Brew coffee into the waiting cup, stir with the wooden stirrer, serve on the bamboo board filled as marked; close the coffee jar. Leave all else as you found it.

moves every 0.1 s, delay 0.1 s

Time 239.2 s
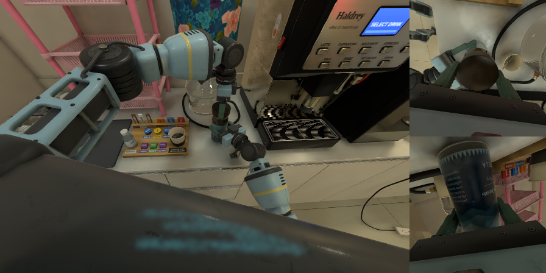C549 R517617368447514583416500446074e564625249 L518594365501600500537500593075e451540327 E515549

L500501501500553501500
L501501500500553501500
L500501500499553500500
L500501500499553500500e500501501
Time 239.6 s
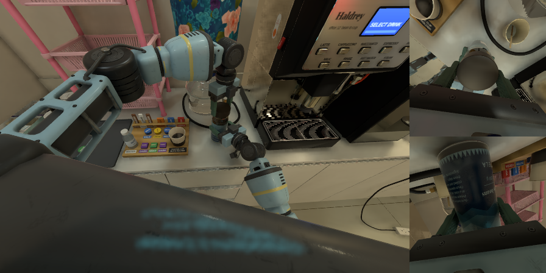C549 R517617368447514583416500446074e564624249 L518595365500600500588500547075e451541327 E515549

L500500500499552500500
L501500500499552500500
L501500500499553501500
L500500500498553501500e501500500
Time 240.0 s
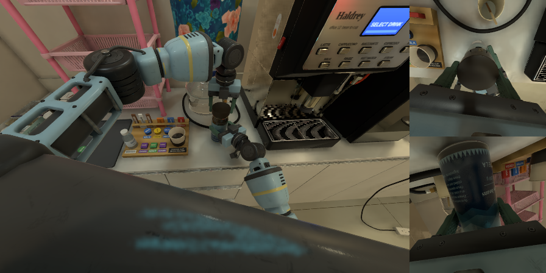C549 R517617368447515583416500446074e564624249 L518595365500600500595500469075e451542327 E515549

L500500499498553500500
L500500499498553501500
L500500499498553501500e502501499
L500500499498552501500
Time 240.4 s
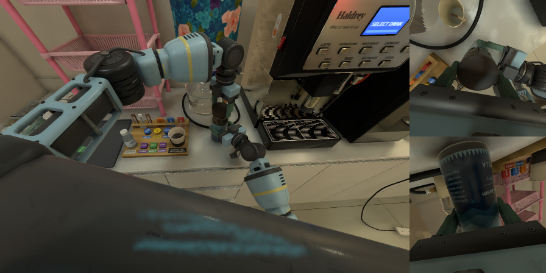C549 R517617368447514583416499446074e564625249 L518595365500600501534501406075e450542327 E515549

L500500499498552501500
L500500499498553502500e503500499
L499500500499553502500
L499500500499553502500
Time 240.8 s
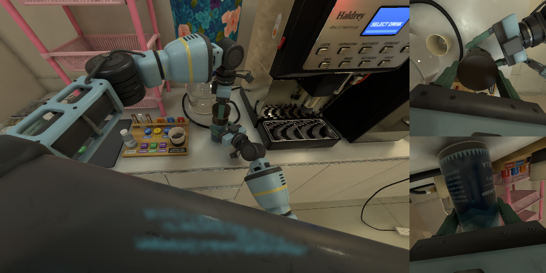C549 R517617368447514583416499446074e564625249 L518595365501600501456501410075e450543327 E515549

L499500500499553502500
L499500500499552502500e503499499
L499500500499552502500
L499500500500553502500
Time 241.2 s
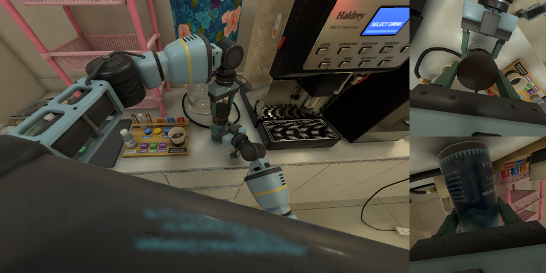C549 R517617368447514583416499446074e564625249 L518595365501600500405501469075e450544327 E515549

L499500500500553502500
L499501500500553502500e502498500
L500501501500549502500
L500500501500530502500
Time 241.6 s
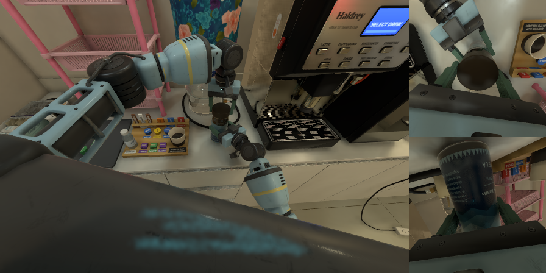C549 R517617368447514583416499446074e564625249 L518595365501600500411501545075e450544328 E515549

L500500501501511501500
L500500500501502501500
hold
L500500501
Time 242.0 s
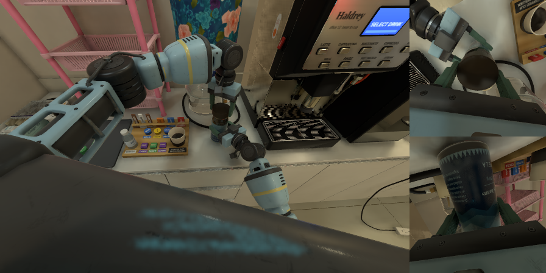C549 R517617368447514583416499446074e564625249 L518595364501600500416501554075e450544327 E515549

hold
hold
hold
hold
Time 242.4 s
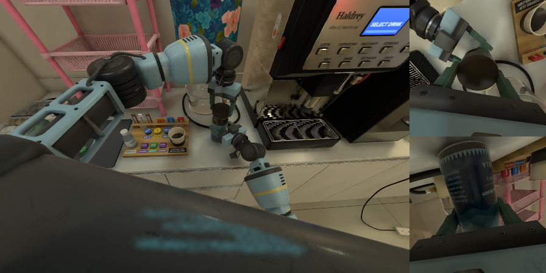C549 R517617368447514583416499446074e564625249 L518595365501600500416501554075e450544327 E515549

hold
L500500501501500501515
hold
L500500500
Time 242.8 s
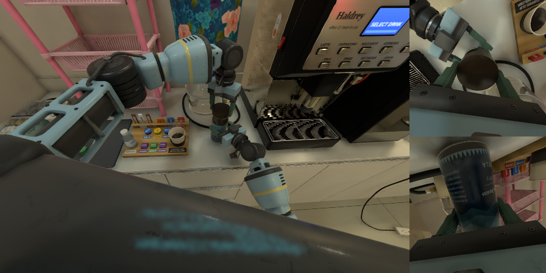C549 R516617368447514583416500446074e564625249 L518595365501600500416501554090e451544327 E515549

hold
L500500500500489500500
L500500500501469500500
L500500500501455500500e500497500
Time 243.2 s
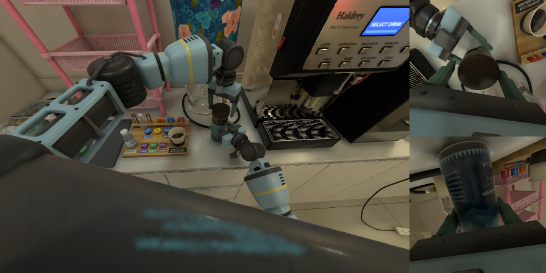C549 R516617368447514583416500446074e564624249 L518595365500600501406500534090e451544327 E515549

L500500500501451500500
L500500500501451500500
L500500500500451500500e501498500
L500500500500451499500
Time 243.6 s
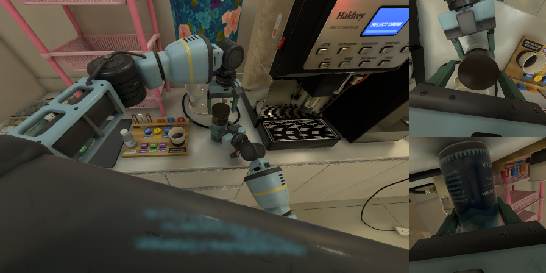C549 R516617368447514583416500446074e564625249 L518595364500600500408500461090e451543327 E515549

L501500500501451500500
L500500500501451500500
L500500500501451500500e500497499
L500500500501451500500
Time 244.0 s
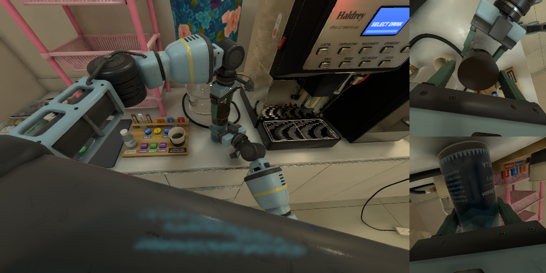C549 R516617368447514583416500446074e564625249 L518595364500600500460500409090e451543327 E515549

L501500500501451500500
L500501500500451499500e500498500
L500500500501452499500
L500499500501452500500
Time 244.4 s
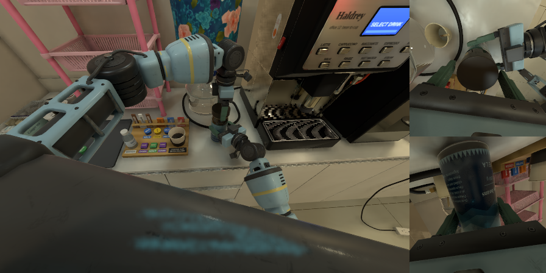C549 R516617368447514583416500446074e564624249 L518595365500600500524500403090e451542327 E515549

L500500500500451500500
L500500500501451500500e500497500
L500500500501451500500
L500500500501451500500
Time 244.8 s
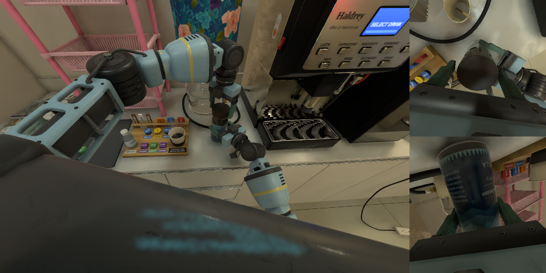C549 R516617368447514583416500446074e564625249 L518595365500600500583500445090e451542327 E515549

L500500500501451499500e499498500
L500500500501462499492
L500500500500482500500
L500501500499496500492
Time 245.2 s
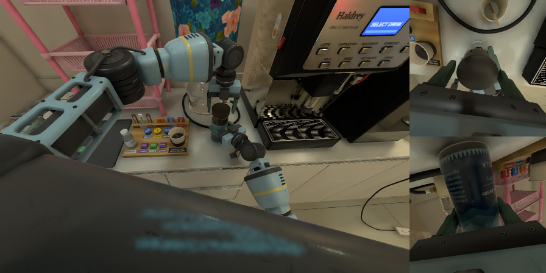C549 R517617368447514583416500446074e564624249 L518595365500600500600500505082e451541327 E515549

L501500500500500500500
L501500500500500500492
hold
L500500500500501500492
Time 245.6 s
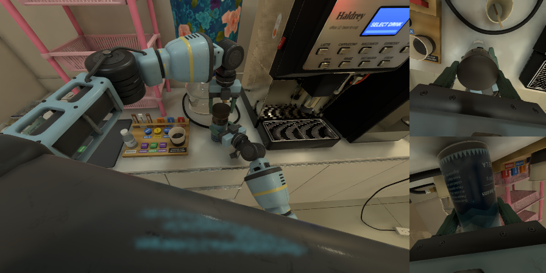C549 R517617368447514583416500446074e564624249 L518595365500600500600500505076e451541327 E515549

hold
L500500500500511500500
L501500500500531500500
L501500500499545500500e500500500
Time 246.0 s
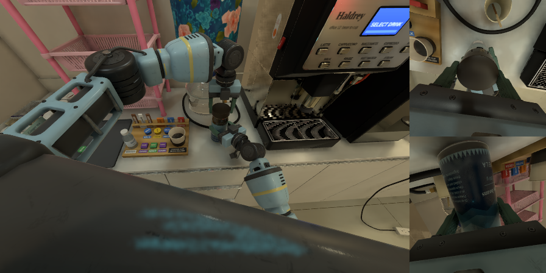C549 R517617368447514583416500446074e564625249 L518596365500600500598500482076e451542327 E515549

L500500500499549500500
L500500500499549500500
L501500500499549500500
L501500500499549501500e501500500
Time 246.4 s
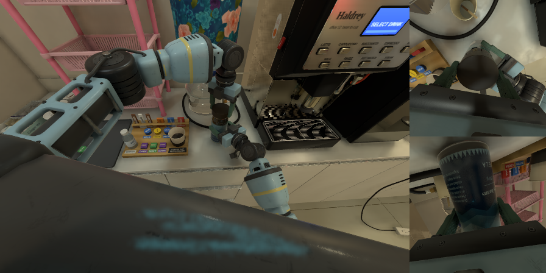C549 R517617368447514583416500446074e564625249 L518596365500600501567500426076e451543327 E515549

L500500500499549501500
L500500500498549501500
L500500500498549501500e501500499
L500500499499549501500
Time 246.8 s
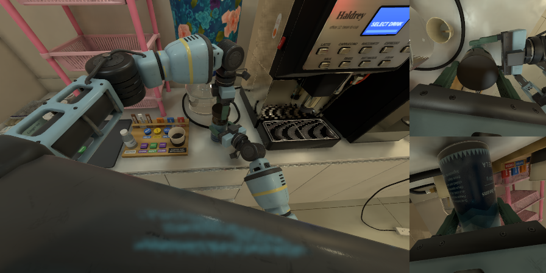C549 R516617368447514583416499446074e564625249 L518596365500600501499501400076e451543327 E515549

L500500499499549501500
L500500500498549501500
L499500500498549501500e502499499
L499500500499549502500
